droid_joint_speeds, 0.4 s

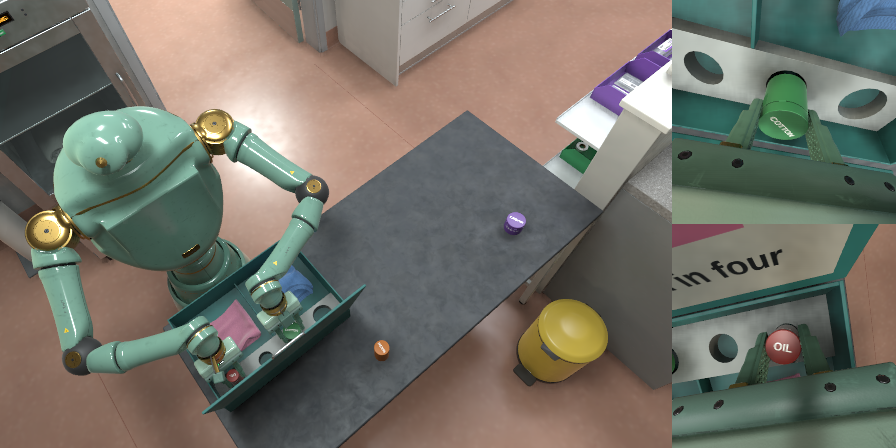R joints 68 26 -73 95 79 -105 -83, 545 -105 78, 35 -1 -94, 1 -100 1, 33. L joints 78 25 -87 94 82 -95 -80, 544 91 78, 35 0 -94, 0 100 0, 48. Torso joints 335. Base. Camera 1017 -4 1398, -43 27 -86, 63 78 -8

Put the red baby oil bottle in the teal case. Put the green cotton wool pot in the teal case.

[-0.03, -0.01, -0.01, -0.03, -0.06, 0.05, -0.03, 0.79, -0.04, -0.01, -0.01, -0.03, -0.05, 0.04, -0.02, 0.65, 0.000, 0.000, 0.000, 0.000]
